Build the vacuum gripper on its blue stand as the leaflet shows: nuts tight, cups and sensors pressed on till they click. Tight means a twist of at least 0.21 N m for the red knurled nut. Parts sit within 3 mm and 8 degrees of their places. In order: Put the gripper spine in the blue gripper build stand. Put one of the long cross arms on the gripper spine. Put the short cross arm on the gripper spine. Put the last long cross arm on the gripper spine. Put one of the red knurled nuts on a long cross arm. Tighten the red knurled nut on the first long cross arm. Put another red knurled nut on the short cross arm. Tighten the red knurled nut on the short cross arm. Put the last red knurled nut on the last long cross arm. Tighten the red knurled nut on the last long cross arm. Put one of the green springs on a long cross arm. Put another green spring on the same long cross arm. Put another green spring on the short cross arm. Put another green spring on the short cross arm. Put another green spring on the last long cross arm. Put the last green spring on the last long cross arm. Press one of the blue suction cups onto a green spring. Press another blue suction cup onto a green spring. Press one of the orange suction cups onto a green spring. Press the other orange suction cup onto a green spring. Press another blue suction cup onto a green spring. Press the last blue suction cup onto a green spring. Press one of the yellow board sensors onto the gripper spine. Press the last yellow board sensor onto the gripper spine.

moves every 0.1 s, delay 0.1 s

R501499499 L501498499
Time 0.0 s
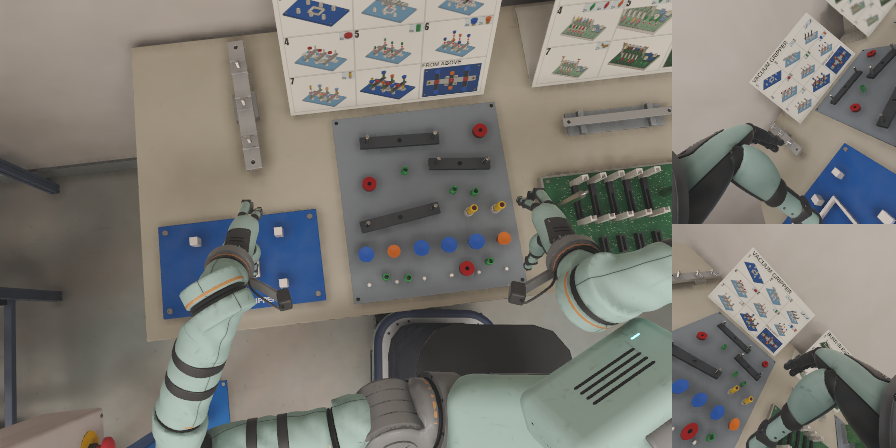C580 R571690279500600500500500600081t513490603i518589604m503590605e644642271 L467702278500600500500500400081t513510603i518411604m503410605e445697196

B499503497
B495510488
B490520475
B485531464
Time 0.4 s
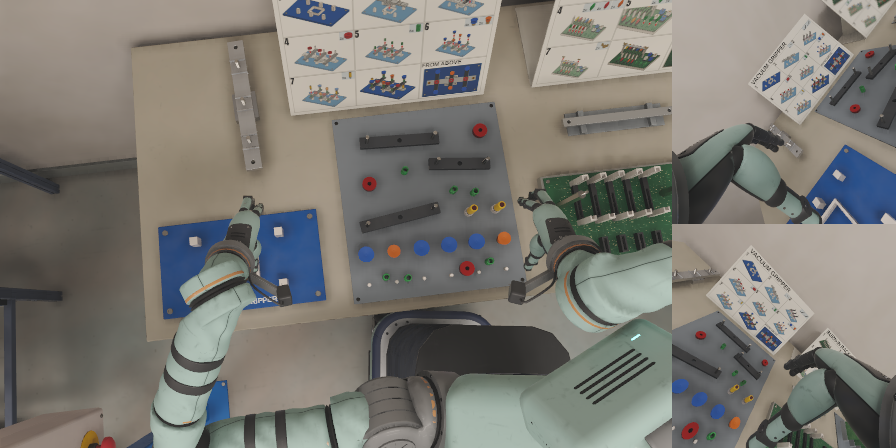C580 R571690278500600499504501600081t513490603i518589604m503590605e642642266 L467702281500600500496500400081t513510603i518411604m503410605e440697199

B481540454
B478547446
B476552439
B475556434
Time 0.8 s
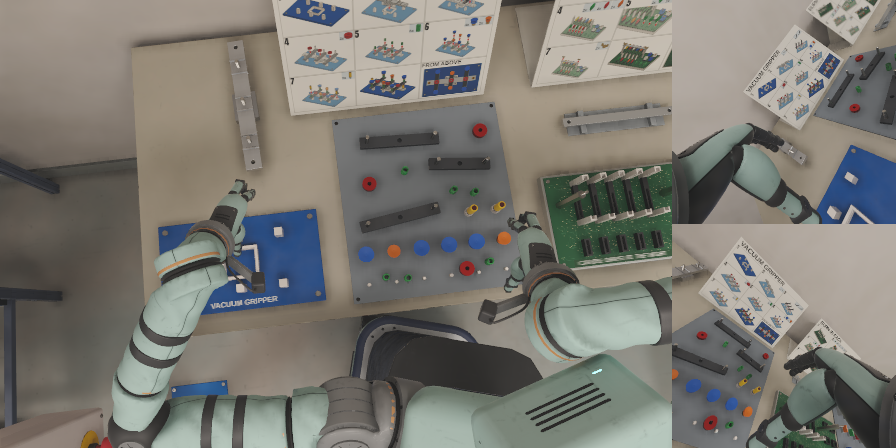C580 R564690270500600500518500598081t513490603i518589604m503590605e636642252 L461702287500600500482500402081t513510603i518411604m503410605e427697208

B474558432
B474558433
B475555435
B477552440
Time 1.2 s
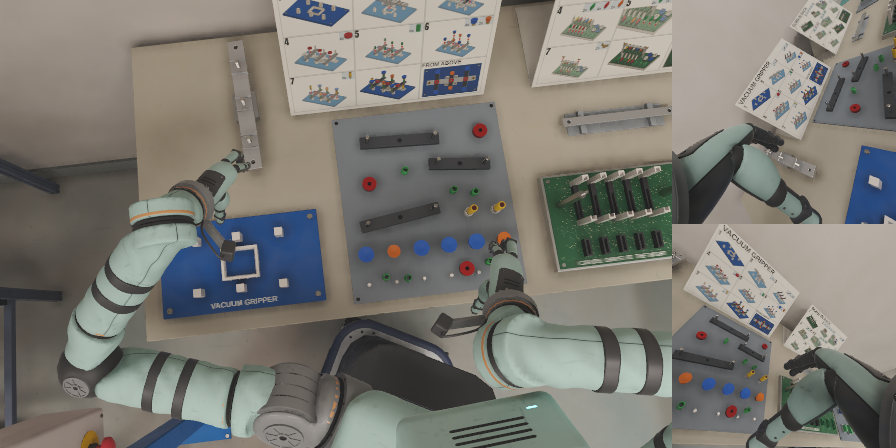C580 R552690261500600500540500592081t513490603i518589604m503590605e616642223 L456702301501600500460500409081t513510603i518411604m503410605e404697235

B479546447
B482538455
B486529465
B490520477
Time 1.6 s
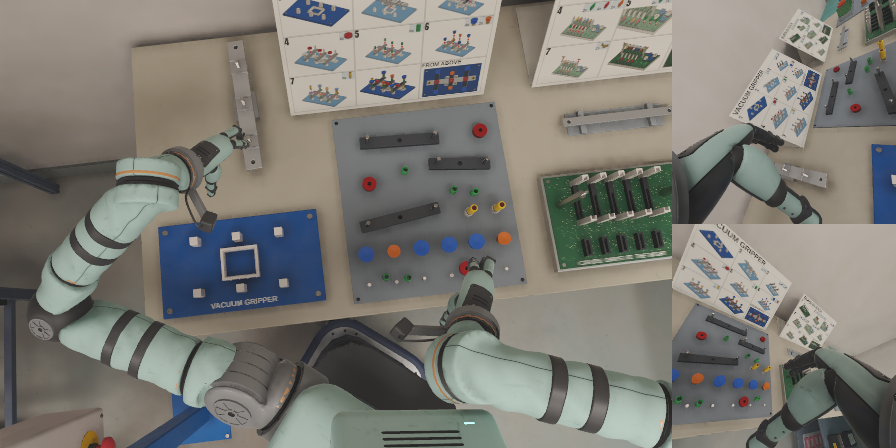C580 R544690257500600500552500585081t513490603i518589604m503590605e605643212 L455702309501600500448500415081t513510603i518411604m503410605e395696249

B495510489
hold
hold
hold
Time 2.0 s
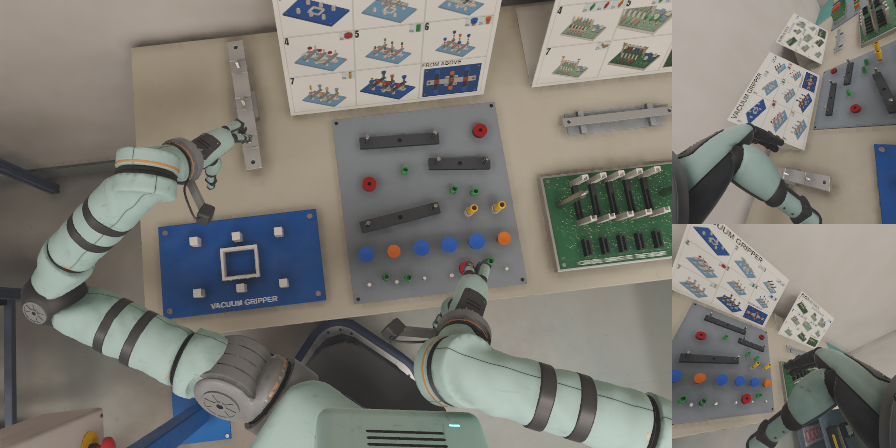C580 R544690256500600500555500584081t513490603i518589604m503590605e601643208 L456702311500600500445500416081t513510603i518411604m503410605e392696255

R498498498
hold
hold
hold
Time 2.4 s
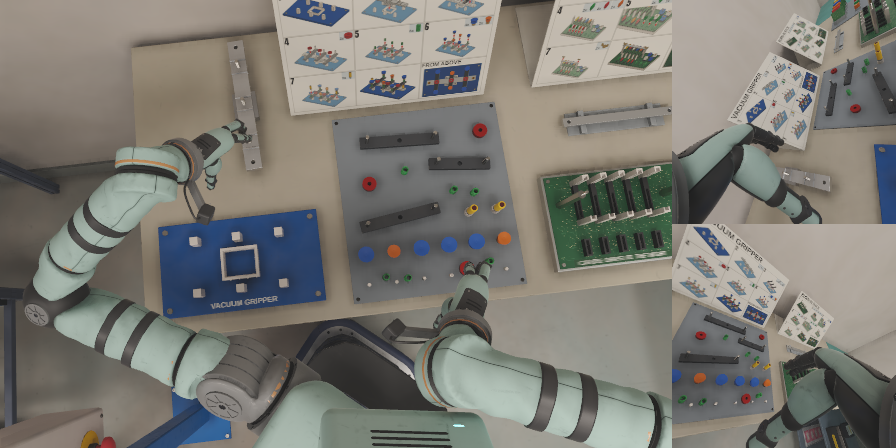C580 R543690256500600500555500584081t513490603i518589604m503590605e600642209 L455702311500600500445500416081t513510603i518411604m503410605e392697254

L502498498
hold
hold
hold
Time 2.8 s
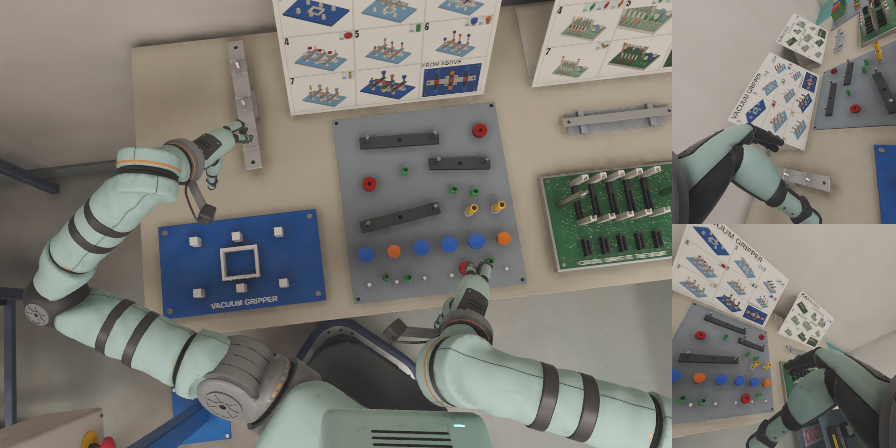C580 R543690256500600500555500584081t513490603i518589604m503590605e600642209 L455702311500600500445500416081t513510603i518411604m503410605e392697254

Li501500500
Lm501500500
Li502500500m502500500
hold
hold
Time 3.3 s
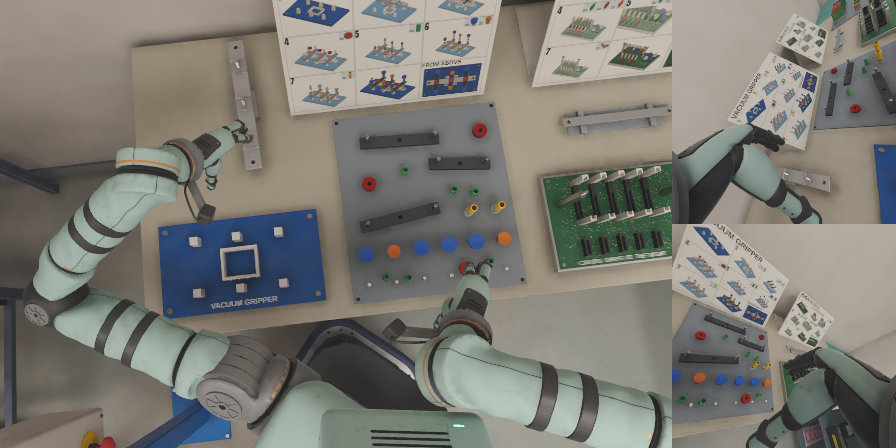C580 R543690256500600500555500584081t513490603i518589604m503590605e600642209 L455702311500600500445500416081t513510603i520411604m505411605e392697254

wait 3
R500495498e498494497 L500495498
R500488497e495483491 L500488497e498488497
R499481496501500500500e493474487 L499480496501500500500e497478495
R499476496e492470486 L499475496e497473496
